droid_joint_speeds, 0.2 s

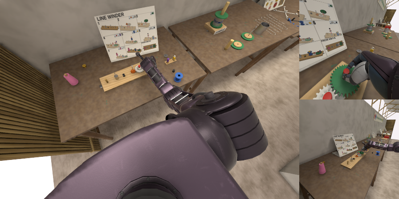R joints 25 14 -8 69 -20 -59 102, 613 -305 66, 55 12 -83, 21 -98 0, 4, tips 13 27 104, 14 50 105, 6 38 53, -9 35 47, -18 35 43. Torso joints 792. Base. Head -30 66. Camera 103 -32 670, 35 -20 -91, -50 -87 0

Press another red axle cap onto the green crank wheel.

[0.02, -0.02, 0.00, -0.15, -0.04, 0.12, 0.05, 1.00, 0.000, 0.000, 0.000, 0.001, -0.005, -0.005, 0.000, 0.000, 0.000, 0.000, 0.000, 0.000, 0.000, 0.000, 0.000, 0.000, 0.000, 0.000, 0.00, 0.00, 0.00]
